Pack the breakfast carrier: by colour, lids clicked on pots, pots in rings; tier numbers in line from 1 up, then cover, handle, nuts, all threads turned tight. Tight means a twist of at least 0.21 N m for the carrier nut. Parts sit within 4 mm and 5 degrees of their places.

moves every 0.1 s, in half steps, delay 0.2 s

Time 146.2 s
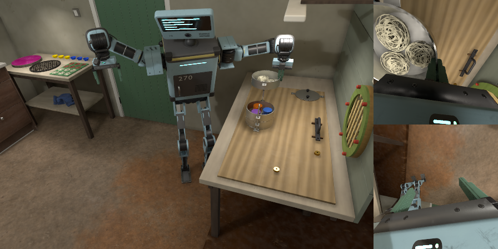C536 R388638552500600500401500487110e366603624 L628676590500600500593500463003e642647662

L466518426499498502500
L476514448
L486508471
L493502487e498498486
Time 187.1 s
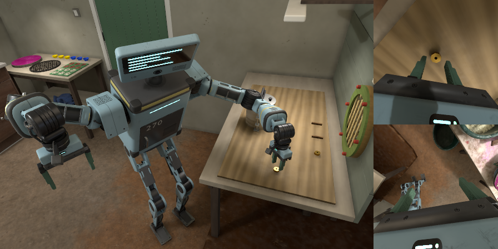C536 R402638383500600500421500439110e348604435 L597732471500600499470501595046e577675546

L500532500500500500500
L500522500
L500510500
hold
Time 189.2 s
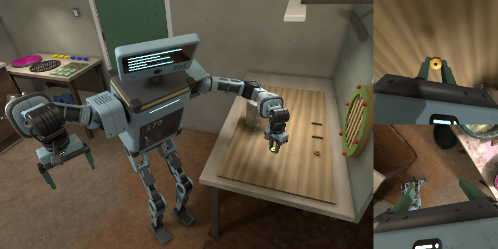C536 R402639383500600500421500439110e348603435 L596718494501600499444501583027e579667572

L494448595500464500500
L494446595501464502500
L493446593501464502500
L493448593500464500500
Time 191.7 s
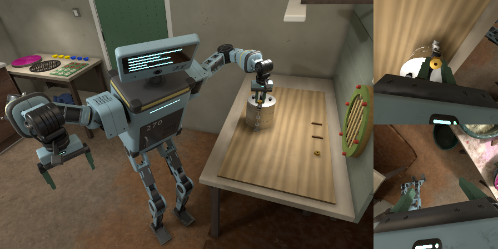C536 R402638383500600500421500439110e348603435 L592690557500600500401500517027e551636623

L500516500
L500510500
hold
hold
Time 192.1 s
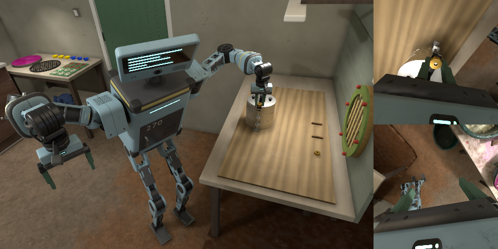C536 R402638383500600500421500439110e348603435 L592693557500600500401500517027e551636623

L500508500500546500500
L500508500500594500500e501508502
L500508500502610499500e501510502
L500508500502612499500e502508499
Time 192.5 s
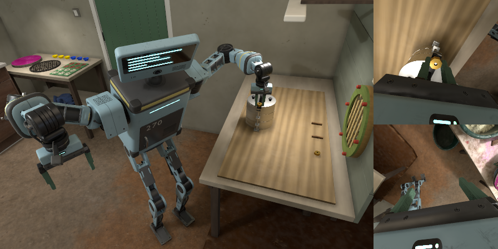C536 R402639383500600500421500439110e348603435 L592693557500600500408500539027e551636623

L500508500500612500500
L500506500500612500500
L500506500502612499500
L500506500502614499500e502506499
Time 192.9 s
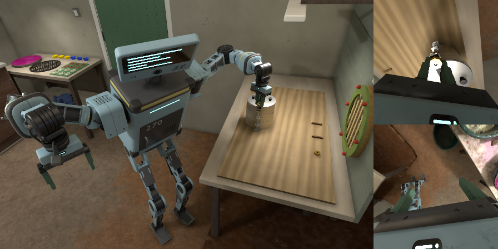C536 R402638383500600500421500439110e348603435 L592693557500600499467501594027e551637623

L500506500502614499500
L500506500502614499500
L500506500502612499500
L500506500502612499500e503508497
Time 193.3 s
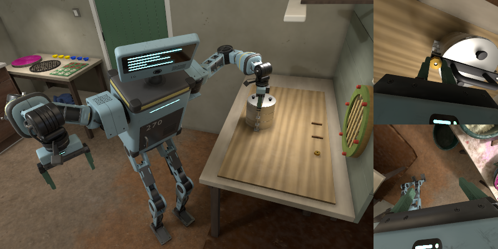C536 R402638383500600500421500439110e348603435 L592693557501600499548501588027e551638623

L500506500502612499500
L500504500502612499500
L500504500504614499500
L500504500504614499500e504510499
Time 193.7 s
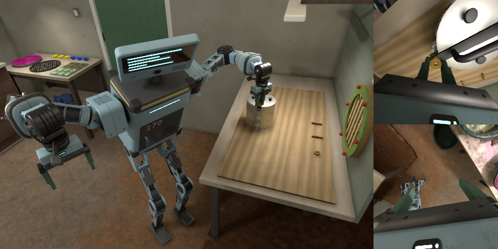C536 R402639383500600500421500439110e348603435 L592693557500600499597500523027e551638623

L500504500502612499500
L499504498502612499500
L499504498502612499500
L499504498502614501500e502506499
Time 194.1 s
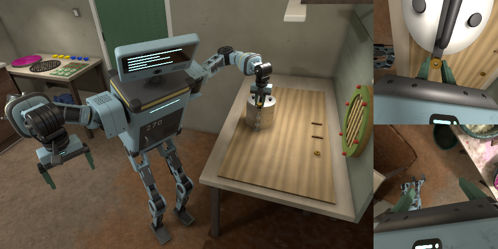C536 R402638383500600500421500439110e348603435 L592693557500600499588499452027e551639623

L499502498502614501500
L499502498502612501500
L499502498502612499500
L500502500502612499500e502506499
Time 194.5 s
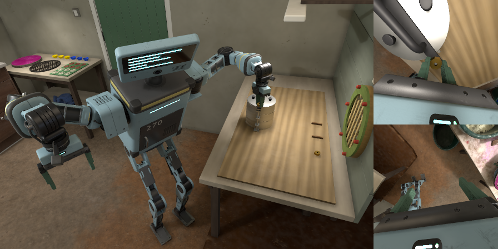C536 R402638383500600500421500439110e348604435 L592693557500600499513499401027e551640623

L500502500502612501500
L499502498502606501500
L499502498502566499500
L499502498502524499500
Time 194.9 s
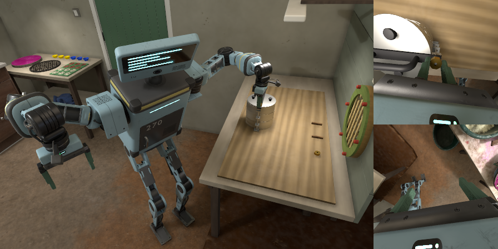C536 R402638383500600500421500439110e348603435 L592693557500600499436500424027e551640623

hold
hold
L500502500500500500510
hold
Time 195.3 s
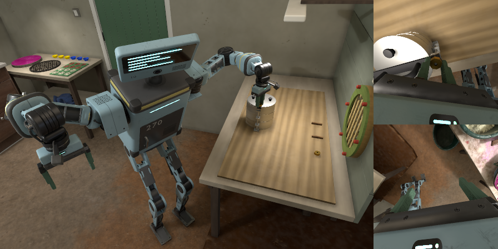C536 R402638383500600500421500439110e348603435 L592693557500600499422500438027e551640623

hold
hold
L500498500502492499500
L500498500500452500500e500502500
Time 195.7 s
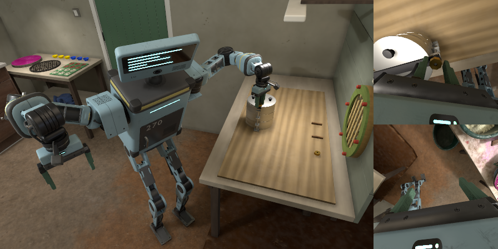C536 R402638383500600500421500439110e348603435 L592694557500600499422500438037e551640623

L500500500500410500500
L500500500500392500500
L500500500499388498500e500500500
L500500500498388499500
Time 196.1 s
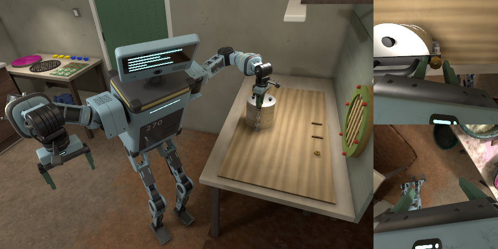C536 R402638383500600500421500439110e348604435 L592694557500600500457500410037e551640623

L500500500498388501500
L500500500500388500500e500498500
L500500500500388500500
L500500500498388501500
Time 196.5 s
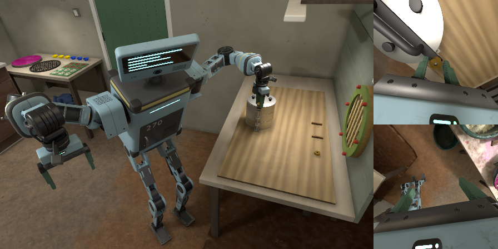C536 R402638383500600500421500439110e348604435 L592694557500600500539500408037e551639623

L500500500499388498500e499500502
L500500500499388498500
L500500500500388500500
L500500500498388501500
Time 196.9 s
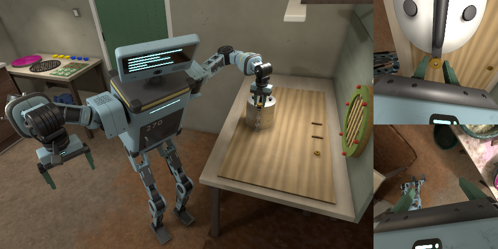C536 R402638383500600500421500439110e348603435 L592693557501600500595499467037e551639623

L500500500498388499500e498498501
L500498500500388500500
L500500500500388500500
L500500500500388500500e500500500
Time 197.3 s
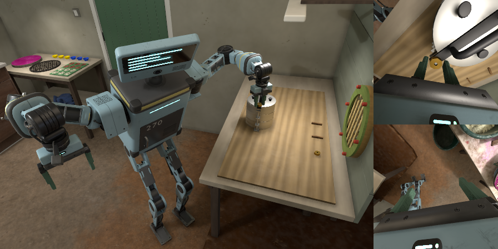C536 R402639383500600500421500439110e348603435 L592694557501600500587500549037e551638623

L500500500499388498500
L500500500499388498500
L500500500498388501500e500498500
L500500500498388501500
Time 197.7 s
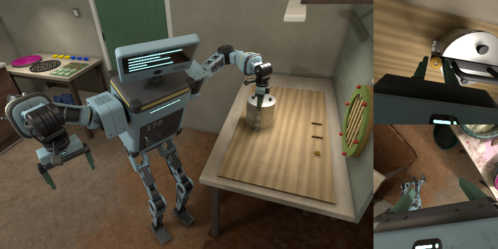C536 R402639383500600500421500439110e348604435 L592693557501600500521500598037e551637623

L500500500500388500500
L500500500500388500500e500498500
L500500500500388500500
L500500500500388500500
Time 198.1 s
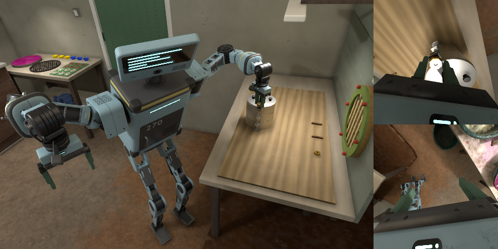C536 R402638383500600500421500439110e348603435 L592693557500600500440500580037e551637623

L500500500500396500485e500498500
L500498500499434498500
hold
L500500500500496500500
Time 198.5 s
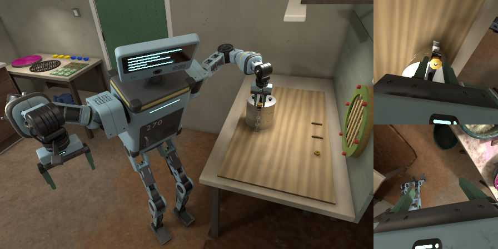C536 R402638383500600500421500439110e348603435 L592693557500600500401500516028e551636623

L500500500500508500491
L500500500500548500500
L500500500500590500500
L500500500501608502500e502508499
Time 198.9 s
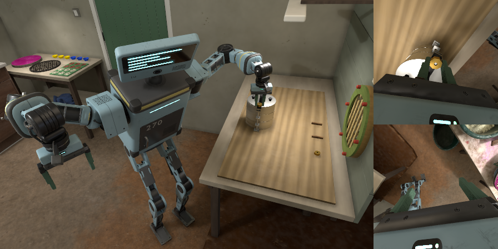C536 R402638383500600500421500439110e348603435 L592693557501600500402501518027e551636623

L500500500501612502500
L500500500502612499500
L500500500502612499500
L500500500502612501500e504508499
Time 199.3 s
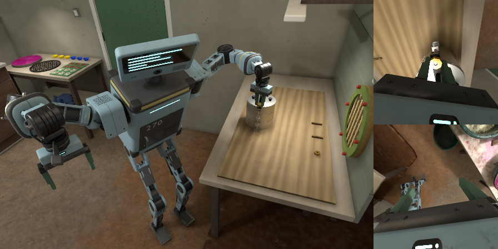C536 R402638383500600500421500439110e348603435 L592693557500600499445501583027e551637623

L500500500502612499500
L500500500502612499500
L500500500502612499500e502506499
L500500500502612499500
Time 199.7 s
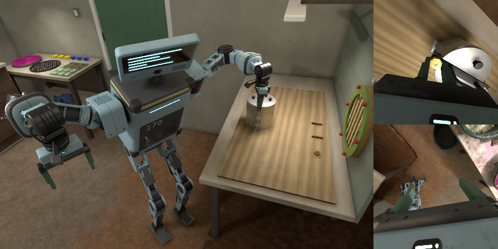C536 R402638383500600500421500439110e348603435 L592693557500600499525501597027e551637623

L500500500502614499500
L500500500502614499500e502506499
L500500500502612499500
L500500500502612499500
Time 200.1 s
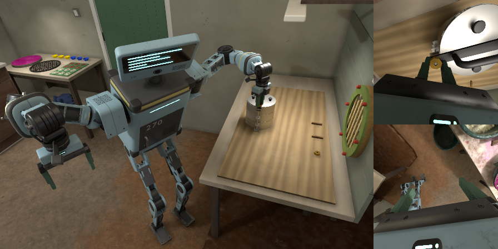C536 R402638383500600500421500439110e348603435 L592693557500600499589500545027e551638623

L500500500502612499500
L500500500502612499500e502510499
L500500500500612500500
L500500500500614500500
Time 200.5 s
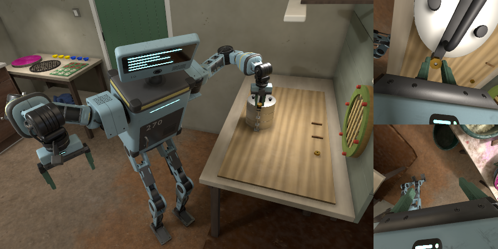C536 R402638383500600500421500439110e348603435 L592693557500600500593500463027e551639623

L500500500502612499500
L500500500502612499500
L500500500502612499500e502508499
L500500500502612501500
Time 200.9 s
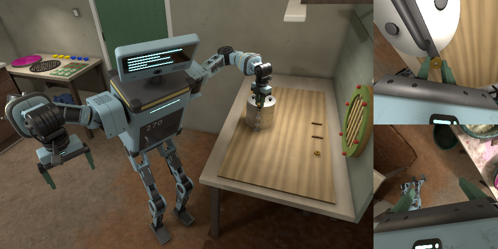C536 R402638383500600500421500439110e348603435 L592694557501600499534499406027e551639623

L500500500502612501500
L500500500502612499500
L500500500502606499500e502506499
L500500500502566499500
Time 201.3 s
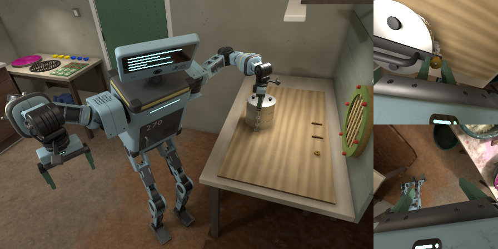C536 R402638383500600500421500439110e348603435 L592694557500600499452499412027e551640623

L500500500502524499500
hold
hold
L500500500500500500510
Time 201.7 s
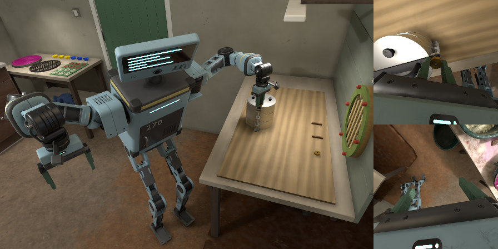C536 R402638383500600500421500439110e348603435 L592694557500600499422499438027e551641623

hold
hold
hold
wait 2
L500500500500492500500
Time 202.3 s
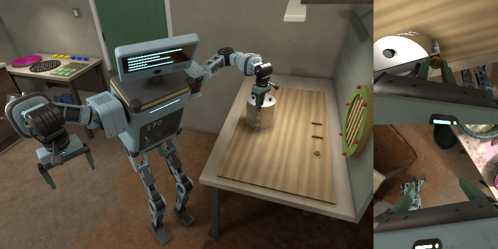C536 R402638383500600500421500439110e348603435 L592694557500600499422499438037e551641623

L500500500500452500500
L500500500499410498500
L500500500499392498500
L500500500500388500500e500500500
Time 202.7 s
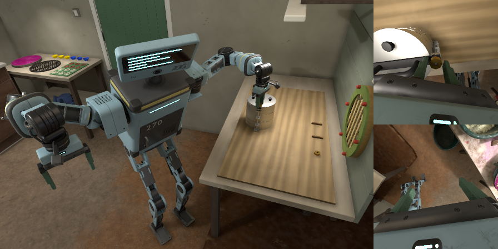C536 R402638383500600500421500439110e348603435 L592694557500600500448500415037e551640623

L500500500500388500500
L500500500498388501500
L500500500498388499500e498498501
L500500500500388500500
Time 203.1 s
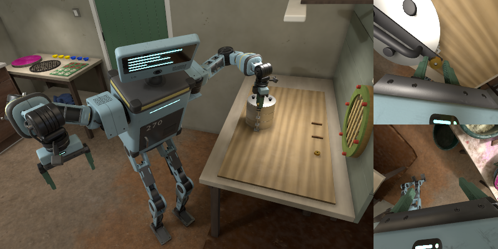C536 R402638383500600500421500439110e348603435 L592694557500600500529500404037e551639623

L500500500500388500500
L500500500500388500500e500498500
L500500500499388498500
L500500500499388498500
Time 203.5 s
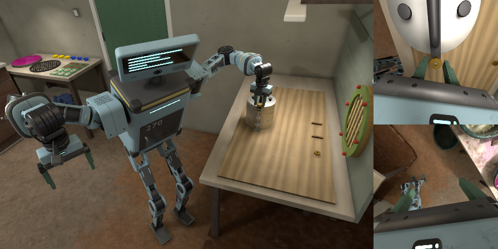C536 R402638383500600500421500439110e348604435 L592694557500600500591500458037e551639623

L500500500498388501500e500500500
L500500500498388501500
L500500500499388498500
L500500500499388498500e500500500
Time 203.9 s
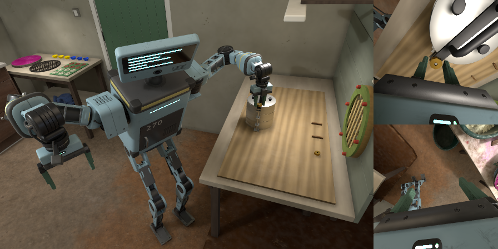C536 R402638383500600500421500439110e348603435 L592694557500600499592500540037e551638623

L500500500500388500500
L500500500498388501500
L500500500500388500500
L500500500500388500500e500500500
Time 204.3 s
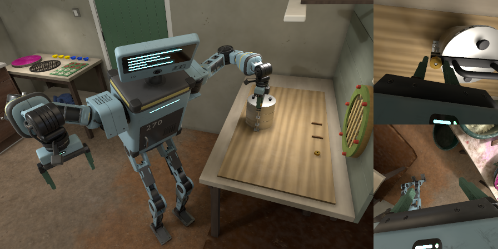C536 R402639383500600500421500439110e348603435 L592694557500600500531500595037e551638623

L500500500499388498500
L500500500499388498500
L500500500500386500500e500498500
L500500500498388501500
